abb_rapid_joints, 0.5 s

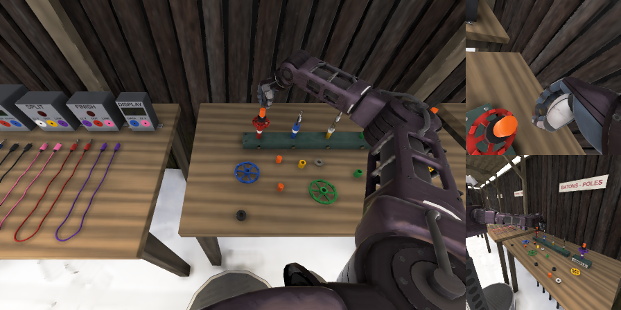R joints 75 56 -73 79 68 -57 22, 614 -316 144, 1 0 -100, 100 6 1, 22, tips 13 20 104, 20 53 104, 5 57 105, -8 34 48, -18 35 43. Torso joints 694. Base. Camera 123 -28 558, 58 -20 -79, -33 -95 0
MoveAbsJ [75.4,55.8,-73.4,78.9,67.7,-57.4,22.0], vmax, fine, tool0;
g_MoveTo 21.8;
Set_thumb [12.8,20.2,104.2];
Set_index [20.2,52.7,104.4];
Set_middle [4.7,56.5,104.8];
Set_ring [-7.8,34.2,48.0];
Set_little [-18.2,35.1,42.5];
Set_torso [694.3];
Set_base [0.0,0.0,0.0];

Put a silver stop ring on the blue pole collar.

MoveAbsJ [75.1,72.6,-68.5,88.2,82.9,-60.2,3.6], vmax, fine, tool0;
g_MoveTo 7.2;
Set_thumb [13.8,37.1,99.7];
Set_index [18.3,46.9,103.4];
Set_middle [4.6,48.2,101.8];
Set_ring [-8.4,34.7,47.6];
Set_little [-18.0,35.2,42.4];
Set_base [-0.1,-0.2,0.0];
